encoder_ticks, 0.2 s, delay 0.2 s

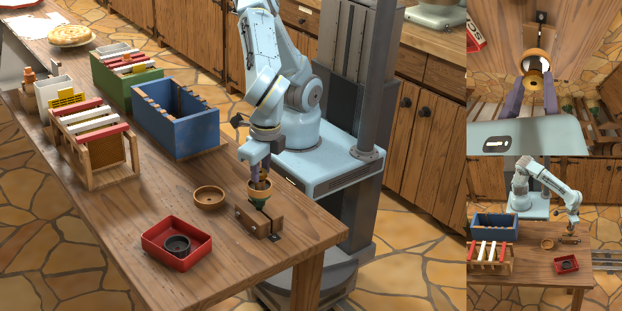R joints -12 32 44 89 -46 80 -72, 452 346 967, 0 0 -100, -94 -35 0, 31. Torso joints 408. Base. Camera 1089 1165 1657, -47 -70 -53, -83 56 0
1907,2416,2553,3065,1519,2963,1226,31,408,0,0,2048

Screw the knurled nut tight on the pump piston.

1819,2403,2432,3039,1584,2957,1746,1,407,0,0,2048
